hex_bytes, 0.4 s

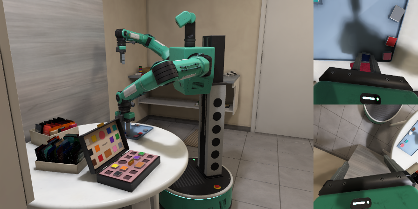R -264 152 1894, 0 100 0, 24 0 -97, 110. L -188 509 1333, 0 100 0, 82 0 -57, 25. Base. Camera 1258, 0 25 97, 100 1 0

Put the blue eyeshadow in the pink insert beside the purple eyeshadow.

800800800800800800000763A0E6907FF7FC7E3D0C800800800
